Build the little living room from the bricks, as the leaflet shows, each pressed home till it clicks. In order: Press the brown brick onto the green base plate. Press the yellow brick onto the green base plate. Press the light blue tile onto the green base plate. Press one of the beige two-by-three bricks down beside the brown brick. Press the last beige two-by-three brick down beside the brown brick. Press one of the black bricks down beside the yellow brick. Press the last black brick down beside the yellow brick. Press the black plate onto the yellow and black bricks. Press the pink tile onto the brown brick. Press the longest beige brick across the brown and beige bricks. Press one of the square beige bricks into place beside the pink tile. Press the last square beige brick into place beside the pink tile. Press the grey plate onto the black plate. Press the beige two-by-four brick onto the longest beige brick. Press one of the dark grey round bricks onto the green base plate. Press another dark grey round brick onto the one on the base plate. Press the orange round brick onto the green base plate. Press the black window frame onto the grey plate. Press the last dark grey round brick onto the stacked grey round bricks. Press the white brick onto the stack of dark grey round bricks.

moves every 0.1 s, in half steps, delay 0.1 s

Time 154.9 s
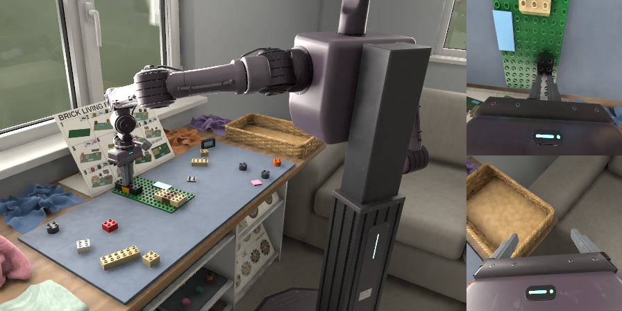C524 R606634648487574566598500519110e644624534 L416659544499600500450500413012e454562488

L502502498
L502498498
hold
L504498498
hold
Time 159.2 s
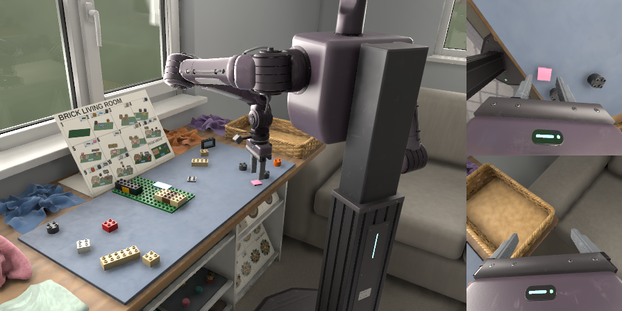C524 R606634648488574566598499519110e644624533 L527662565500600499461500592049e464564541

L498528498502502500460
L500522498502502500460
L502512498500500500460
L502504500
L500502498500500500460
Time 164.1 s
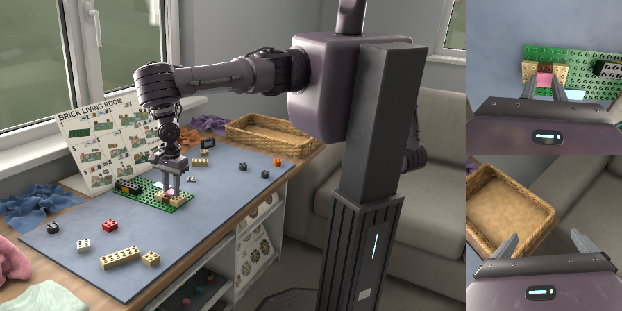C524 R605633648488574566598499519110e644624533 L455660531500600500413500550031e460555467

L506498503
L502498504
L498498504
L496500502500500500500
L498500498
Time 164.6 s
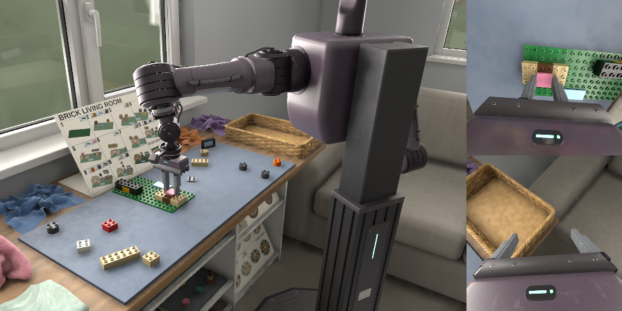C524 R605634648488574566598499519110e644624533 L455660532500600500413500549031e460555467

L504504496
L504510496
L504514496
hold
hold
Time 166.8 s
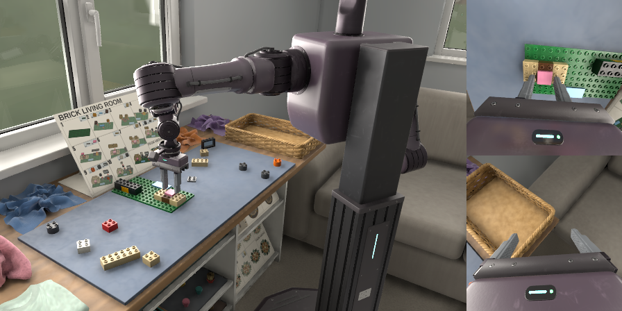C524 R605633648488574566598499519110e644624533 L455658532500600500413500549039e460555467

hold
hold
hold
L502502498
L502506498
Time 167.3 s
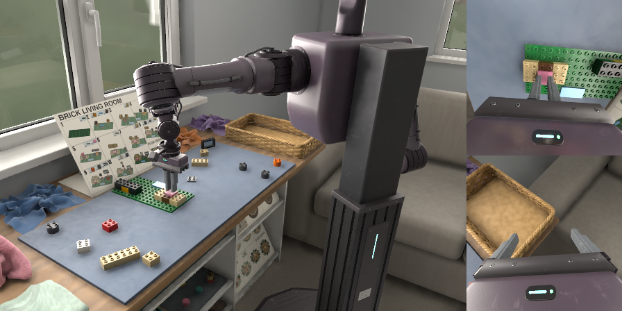C524 R605633648488574566598499519110e644624533 L455659532500600500413500549012e460555467

L502508500
L502510500
L502512500
L502516500
hold
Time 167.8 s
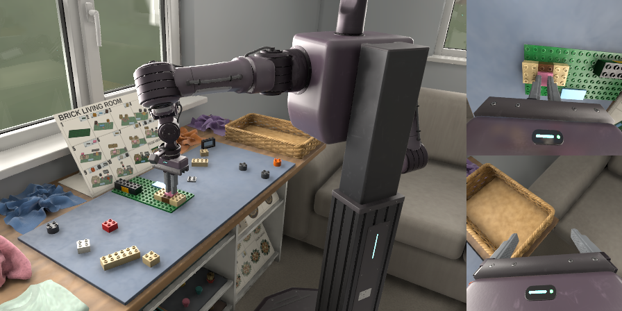C524 R606633648488574566598499519110e644624533 L455660532500600500413500549012e460555468

hold
L502506498
L502500498
L502498498
hold
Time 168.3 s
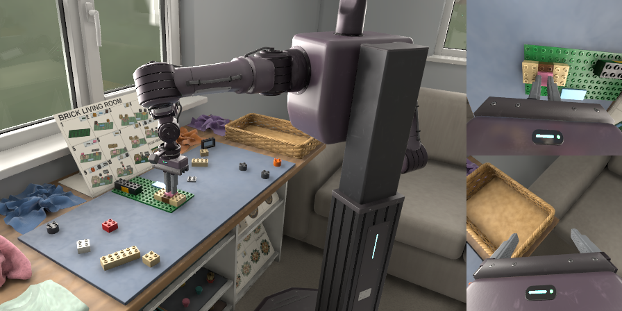C524 R605634648488574566598499519110e644624534 L455660532500600500413500549012e460555467

hold
hold
L503490494500502500537e507504493
L500480484e512504479
L490466461500506500500e528506454
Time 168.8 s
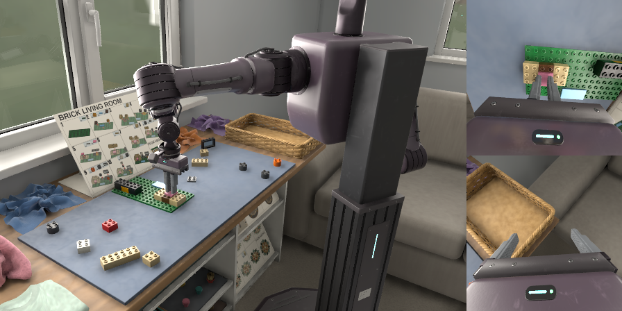C524 R605634648488574566598499519110e644625533 L454658530500600500413500550012e461556465

L484454436500512500500e545508432
L478450412500514500500e558496421
Re504500502 L474452395500516500500e563470426
L470466389500518500500e564454438
L466480390500520500500e559458449
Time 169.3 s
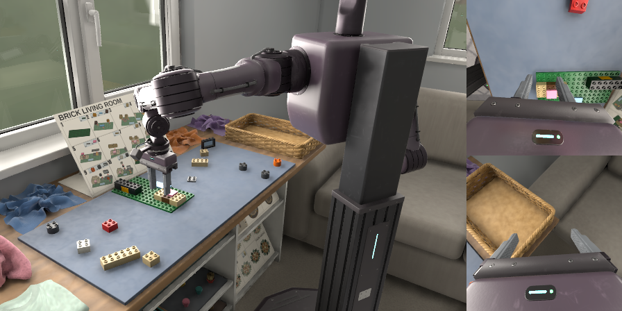C524 R605633648488574566598499519110e644625533 L448647506500600500421500562049e477551445

L466492388498520502500e554472461
L468504389500520502500e549480468
L470522389500520500500e538486477
L470534389500518500500e525490486
L470540393500518500500e515492491
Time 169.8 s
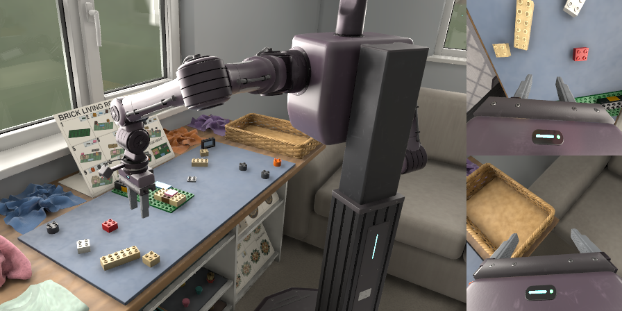C524 R605634648488574566598499519110e644625534 L438650476501600500434500575049e490545437

L471540399500518502500e506496497
L478536416500514502500
L486526438500510502500
L491514465498506502500
L496506484498504500500
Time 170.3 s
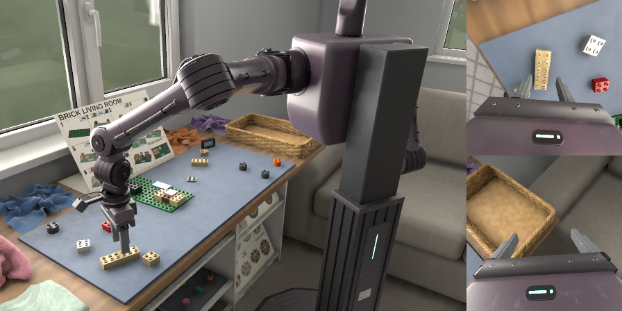C524 R605633648488574566598499519110e643625534 L432659456500600500443500582049e489545437

L501500494500502500500
hold
hold
hold
L502508498
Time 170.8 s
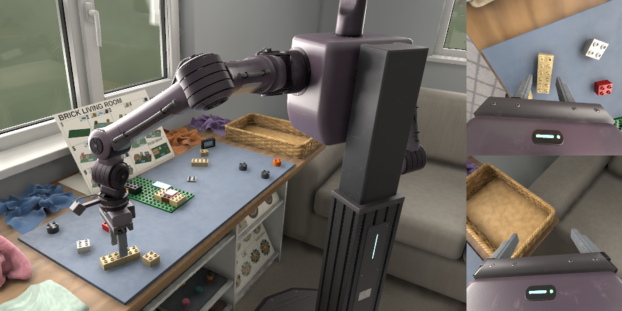C524 R605633648488574566598499519110e644625534 L432659455500600500444500583049e489545437

L502516498500498500500
L502522498
L502522500500498502460
L504518500500500500460
L502510498500500500460
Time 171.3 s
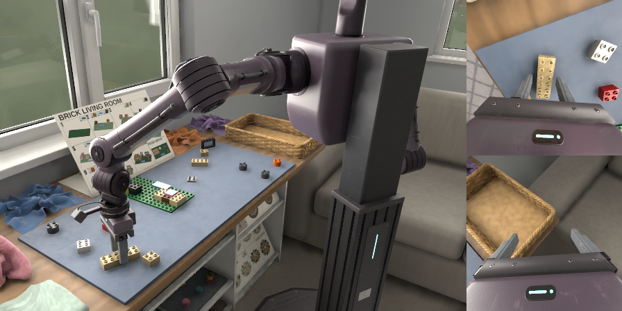C524 R605633648488574566598499519110e644625534 L432665455500600500443500582049e487547438

hold
L502500500500500500460
hold
hold
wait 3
L503492506500504500500
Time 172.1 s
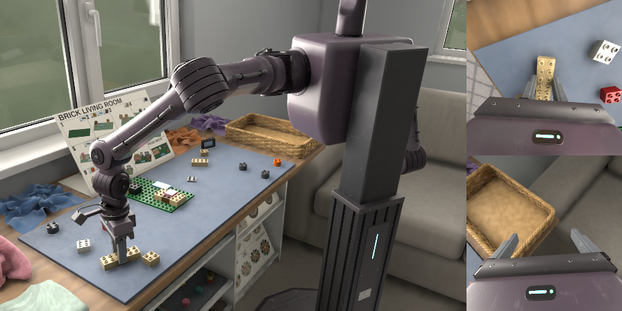C524 R605633648488574566598499519110e644625534 L432665454500600500443500582030e487547438

L506482517500508500500
L514466542500518500500e509490495
L522454568500530500500e511484495
L527450595500544500500e500480502
L532454611500552500500e487490509
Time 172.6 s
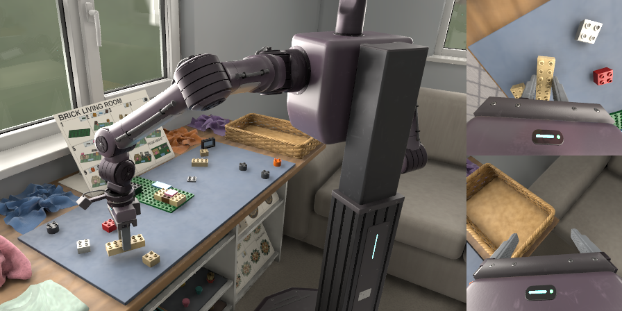C524 R605634648488574566598499519110e644625534 L435658466500600500459500591030e488544438

L533466620500554500500
L533482622500554500500
L535492622500556498500
L535496620502556498500e443522547
L533498616502552500500e443528553
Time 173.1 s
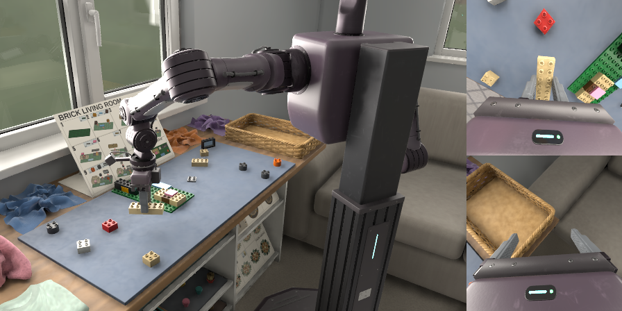C524 R605634648488574566598499519110e644625534 L444651499500600500511500599030e476545447

L532500609500548500500e442528557
L526506591500542500500
L520514564500532500500
L513516537502518500500
L506516517502508500500
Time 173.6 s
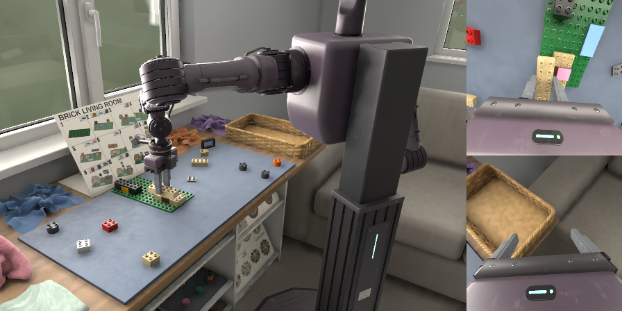C524 R605634648488574566598499519110e644625533 L450654524500600500548500588030e464551460

L504510504
L502504500
hold
hold
hold
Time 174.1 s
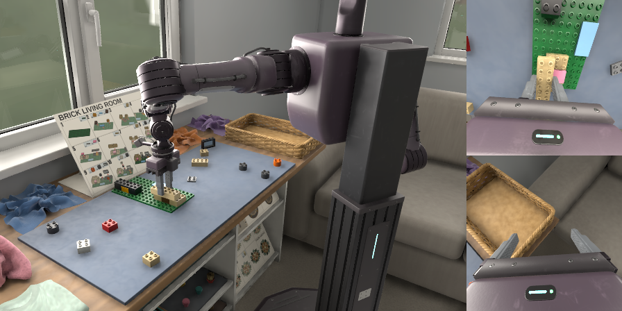C524 R605633648488574566598499519110e644625533 L451656525500600500549500587030e463551461

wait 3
L500504500
L498510500
L500510500
L504506502
L504502504
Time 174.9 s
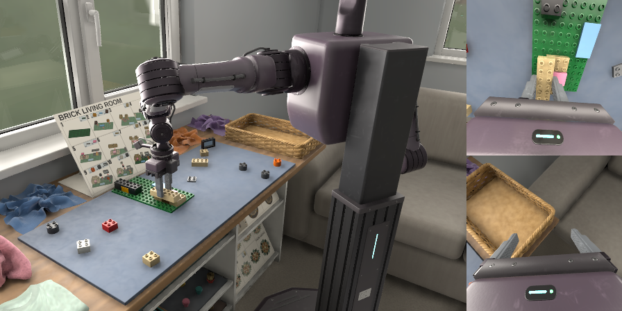C524 R605633648488574566598499519110e644625534 L450658526500600500549500587030e463552462

L502500504
L504500500
L508500497
L506502497
L502506498
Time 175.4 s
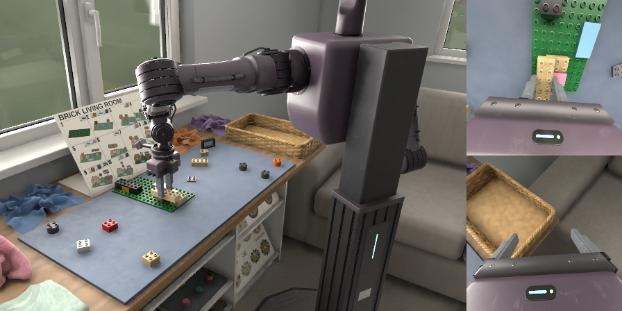C524 R605634648488574566598499519110e644625534 L451658526500600501549500587030e463552462

L500514498
L500522498
L500522498498500502500
hold
hold
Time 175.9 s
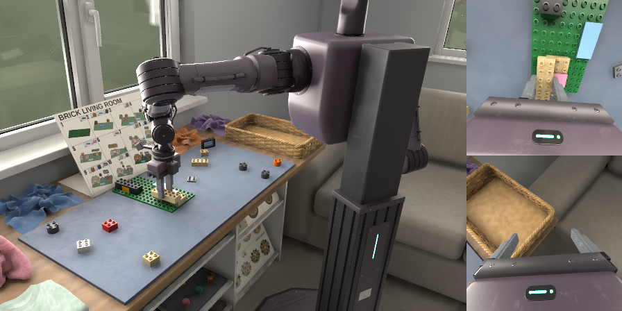C524 R606634648487574566598500519110e644624534 L451659526499600500549501587031e462552464

hold
L502506498500500498515
L504498498500500498508
L504496498
hold
hold
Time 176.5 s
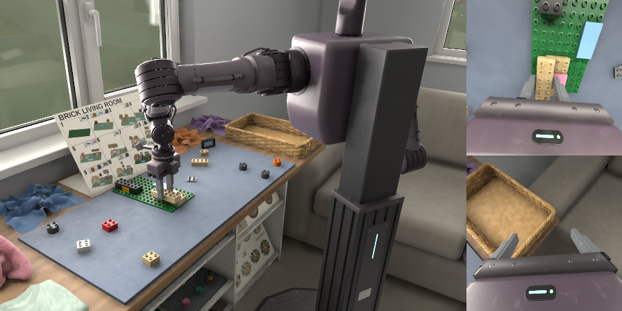C524 R605633648488574566598499519110e644625534 L451659526500600500549500587045e462552463

hold
hold
hold
L502490500
L502482498
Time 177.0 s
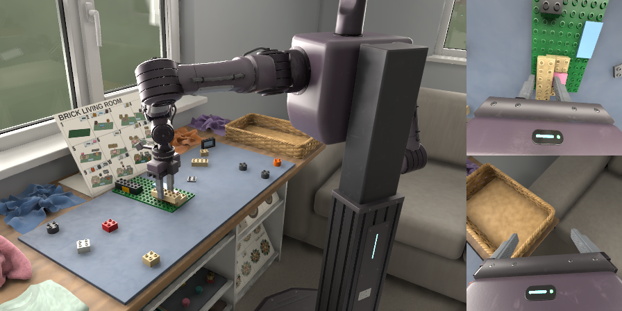C524 R605633648488574566598499519110e644625534 L451658526500600500549500587039e462552463

L501468494
L500456482500502502510
L498452458500504500500
L497458429500504500500e548480438
L495472403500506500500e563476432
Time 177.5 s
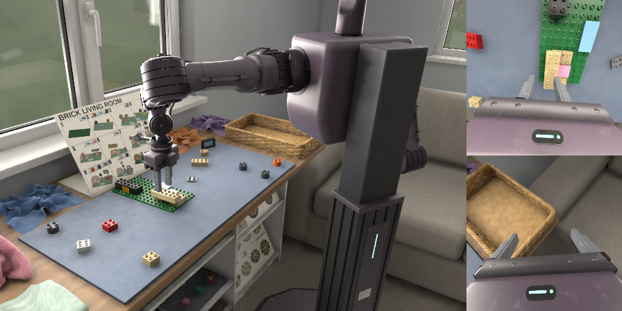C524 R605633648488574566598499519110e644624533 L450648517500600500551500586048e470548453

L497486385500508500500e573470433
L497496377500510500500e578466439
L502504376500510500500e579466447
L504518374500508500500e570470462
L506530376500508500500e559476471
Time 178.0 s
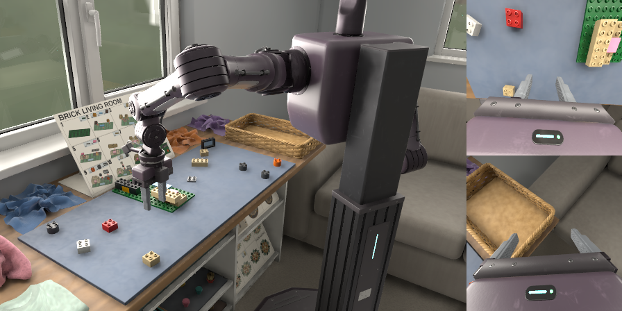C524 R605633648488574566598499519110e644625534 L449648484500600500558500581049e491539437

L509538378500508500500e550482479
L511540387500508502500e538490485
L513534407498508502500e523494492
L510526433e508488499
L508516459500502500500e495486506
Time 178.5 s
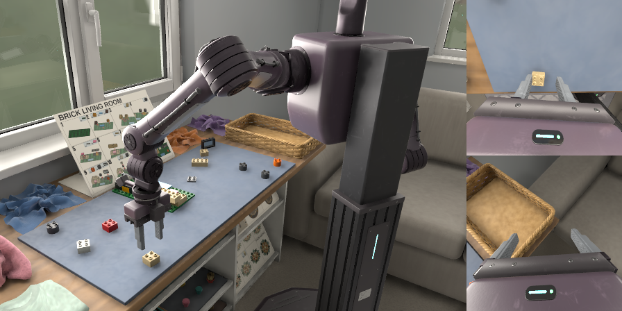C524 R605633648488574566598499519110e644624534 L452658456500600500563501577049e499536434

L504506482e491486507
L503500494
hold
hold
hold
L502506500
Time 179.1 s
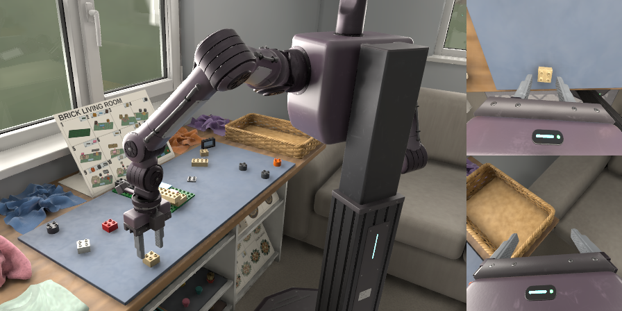C524 R605633648488574566598499519110e644624534 L452659454500600500564500577049e498534435

L502516500
L500522500
L500524500500502500460
L502518500500500500460
L502508500500500500460
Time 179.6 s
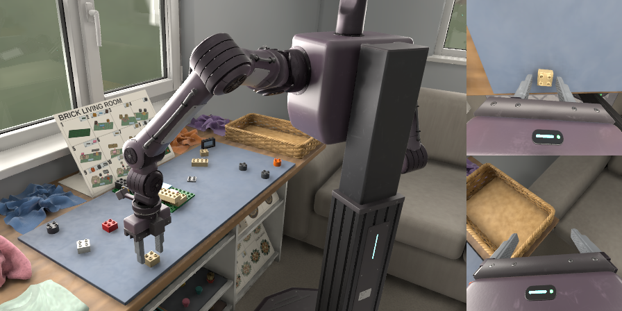C524 R605633648488574566598499519110e644624534 L452665454500600500564500577048e495537435

L504502500500500500460
L502500500500500500469
hold
L502500498
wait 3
L501492506500504500500
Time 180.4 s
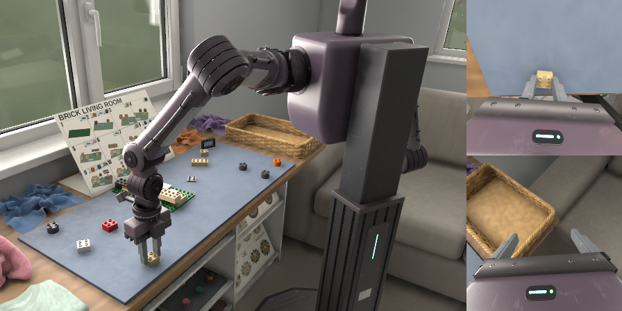C524 R605633648488574566598499519110e644624534 L452665454500600500564500577030e495537435

L502482518500510500500
L502464546500524500500e502484504
L503448577500538502500e497480508
L506440607498552500500e483480514
L508442625500564500500e468488521
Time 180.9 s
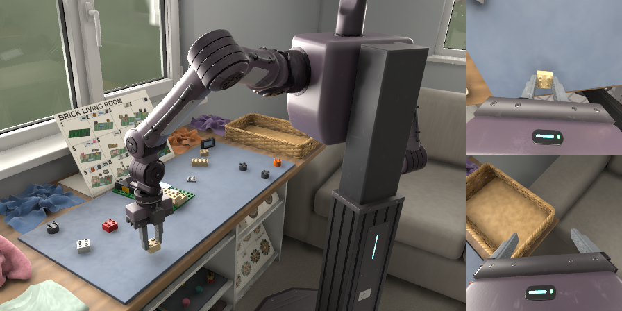C524 R605633648488574566598499519110e644625534 L452656467499600500580501561030e494532437

L512454634500568500500e453502526
L516466632500568498500e439516534
L522482631500570498500e428530543
L526494629500568500500e421542553
L527498623500566500500e422548559
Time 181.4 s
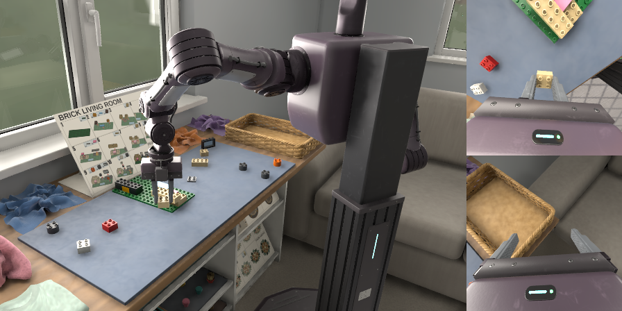C524 R605634648488574566598499519110e644625534 L456647503500600500600500499030e477538448

L528500613500562500500
L526506591500550500500
L520514568500536500500
L514524540502522500500
L508530517502510500500
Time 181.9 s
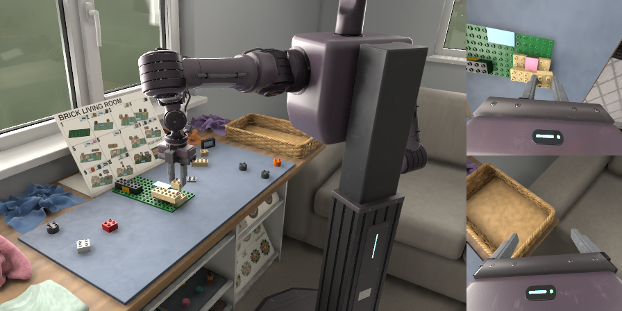C524 R605634648488574566598499519110e644624533 L462650528500600499589500454030e463549463

L504528502500504500500
L502522500
L502514500
L502506500
hold
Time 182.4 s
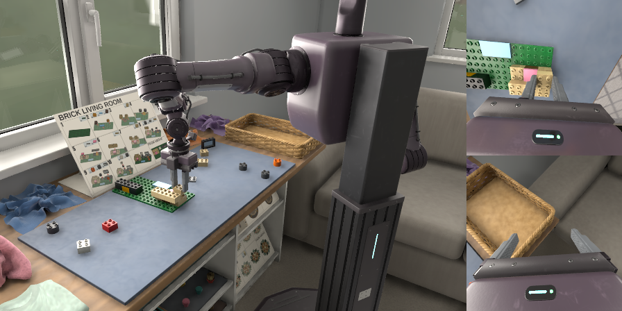C524 R605633648488574566598499519110e644625533 L462656530500600499587500451030e461551465

L502498498
hold
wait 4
L503502494
L503508492
L501508494
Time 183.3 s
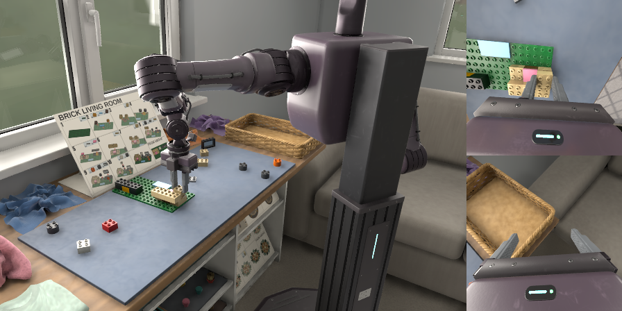C524 R605633648488574566598499519110e644625533 L462657529500600500587500451030e461550465

L498506498
L498504500
hold
L500502500
L500506500
L500512500
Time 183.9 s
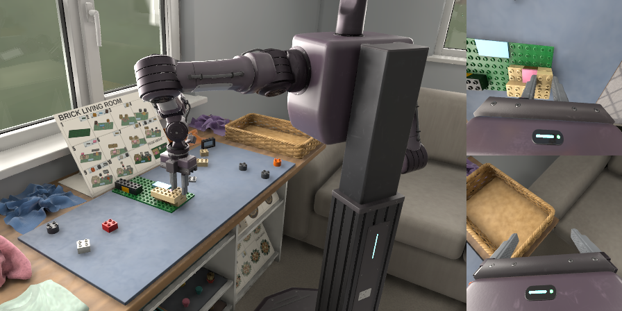C524 R605633648488574566598499519110e644624534 L462658529500600499587499451030e461551466

L500518500
L500516500
hold
hold
L500506498502500500515
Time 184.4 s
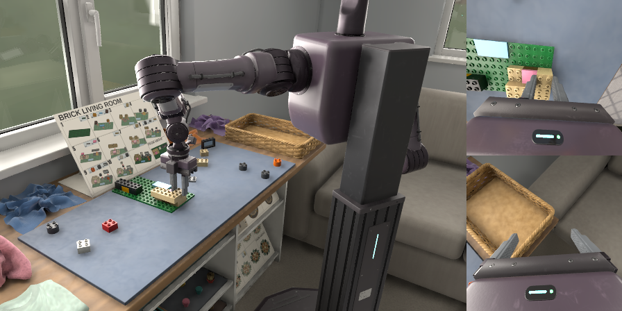C524 R606634648487574566598499519110e644624534 L462659529500600500587500451030e461551466

L502500498502500500508
L502498498
hold
hold
hold
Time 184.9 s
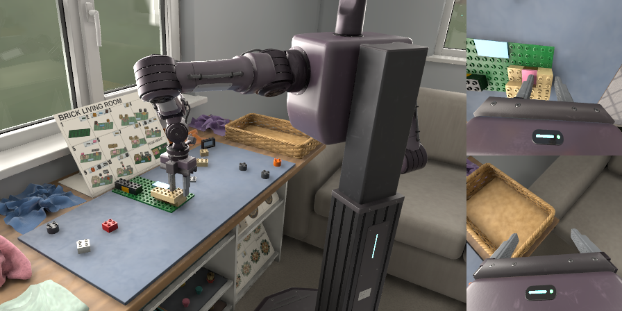C524 R605633648488574566598499519110e644625534 L462659528500600500587500451038e461551465

hold
hold
L502492500
L502482500
L503468506
L506458517500504500510
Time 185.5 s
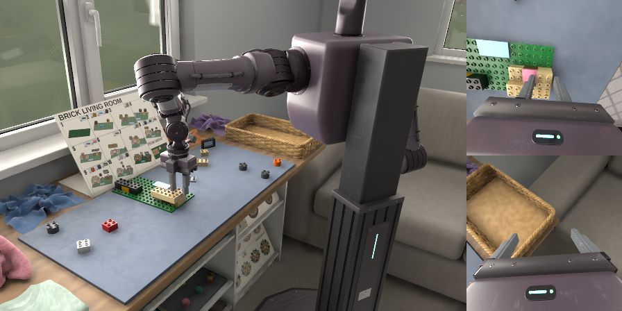C524 R605633648488574566598499519110e644625534 L462656529500600500587500451038e462550464

L508454543500510500500
L512458569498516500500
L515472596498522500500
L518486612500526500500
L519494620500528502500e471546616
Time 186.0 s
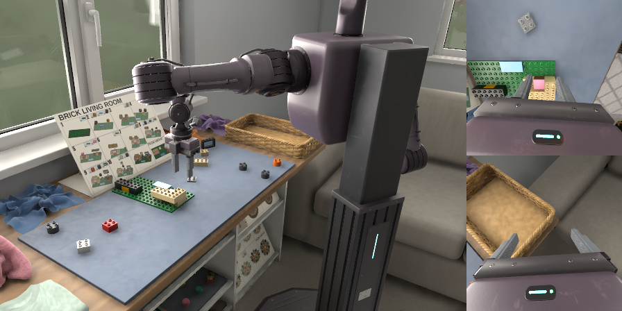C524 R605633648488574566598499519110e644625534 L464647547500600500579500439048e455559480

L523498621500528502500e480530625
L523498621500528500500e490508628
L521500620500528500500e500486629
L519500620502528500500e512470632
L519504620502528500500e524462631
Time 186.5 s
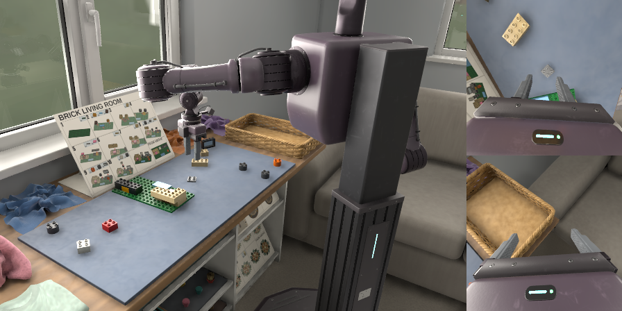C524 R605633648488574566598499519110e644624533 L469647580500600500560499420048e453559515

L521518620502528502500e538460634
L519530618502528502500e554472630
Re496502504 L517536616502528500500e567500621
L518540608502526500500
L516536586500520500500
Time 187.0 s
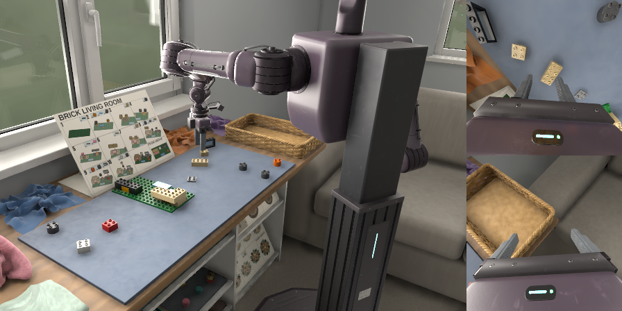C524 R606634648488574566598499519110e644625533 L474654614500600500537500407048e469556549

L512526563502514500500
L509518535502510500500
L505510515
hold
hold
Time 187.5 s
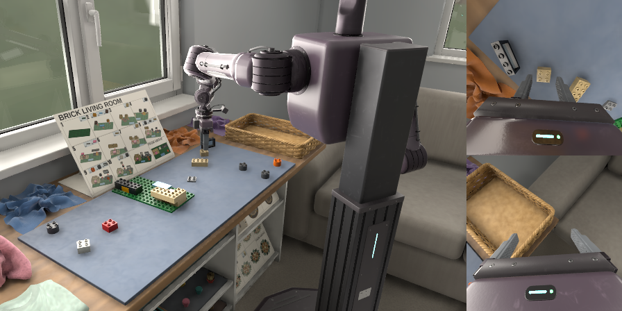C524 R606634648488574566598499519110e644624533 L476659627500600500527500404048e478559558

hold
hold
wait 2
L500500496
L499500494
hold
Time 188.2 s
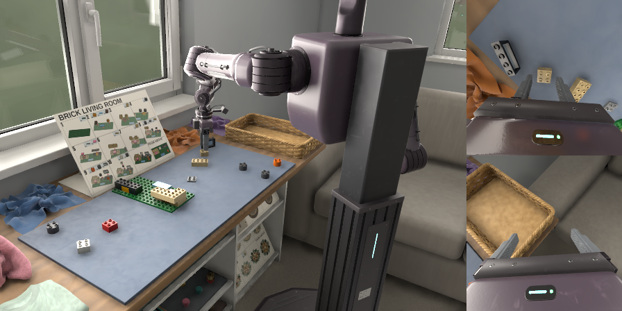C524 R606634648488574566598499519110e644625533 L476660626500600500527500404048e478559558

hold
hold
L502506498
L500514498
L500520498
L500520498500500500460
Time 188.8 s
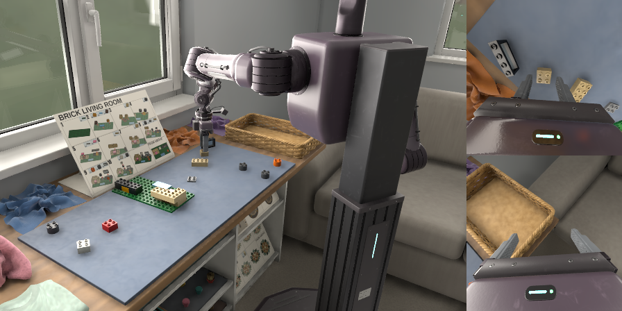C524 R606634648488574566598499519110e644625533 L475662626500600500527500404048e479561559

L500516496500500500460
L500510496500500500460
hold
hold
L502498498500500500461
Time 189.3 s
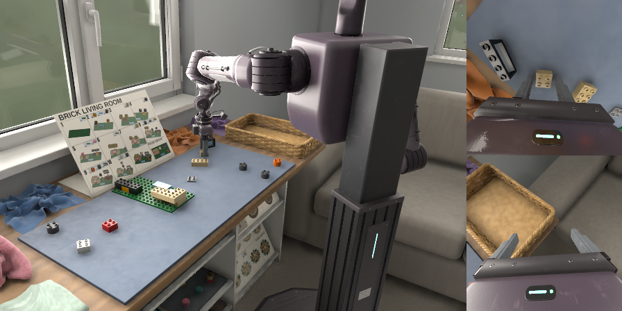C524 R606634648488574566598499519110e644625533 L475665626500600500527500404032e480563559

hold
L500498498
hold
hold
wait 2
L500490496
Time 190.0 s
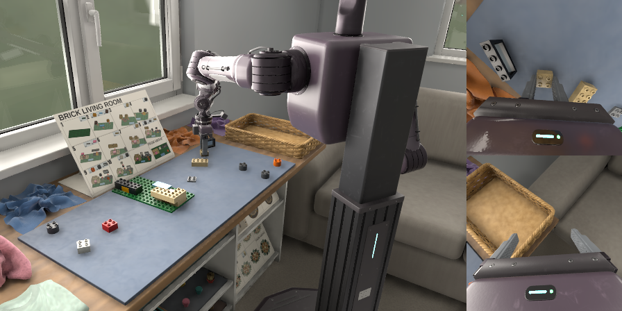C524 R606634648488574566598499519110e644625533 L475665626500600500527500404030e480563559

L499480492
L494464477502496500500
L488450455500490500500
L477442422500480498500
L468444395500474498500
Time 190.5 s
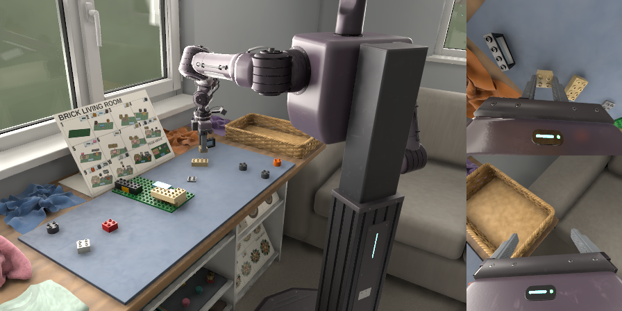C524 R606634649488574566598499519110e644625533 L473657619500600500532500405030e468556548

L461456376500470500500
L462470370498468500500
L462486370498468498500
L460496370498466500500
L462500368498466500500
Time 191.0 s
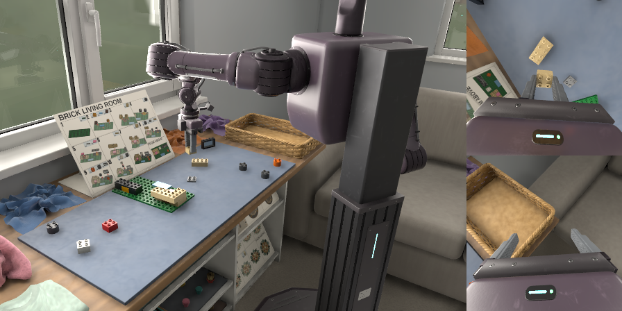C524 R605634648488574566598499519110e644625533 L463648586500600501558500419030e453552514

L462500368500468500500
L462504370500468500500
L464510372498468500500
L466520386498472500500
L471528403500476500500
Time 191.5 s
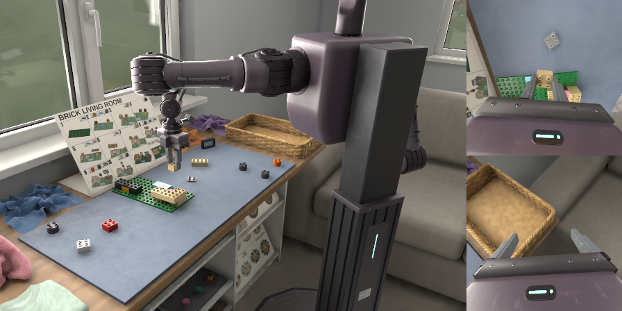C524 R605633648488574566598499519110e644625533 L452650550500600500581500441030e455555479

L480526430500482500500
L490520457500490500500
L496512480
L501506492500498502500
hold
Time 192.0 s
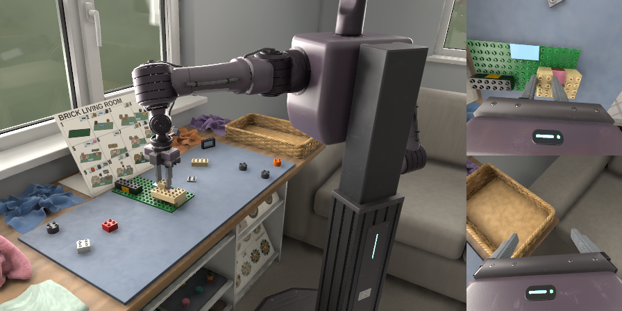C524 R605633648488574566598499519110e644625533 L448656537500600500587500450030e458555470

L502498500500500500500
hold
hold
hold
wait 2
L504498502
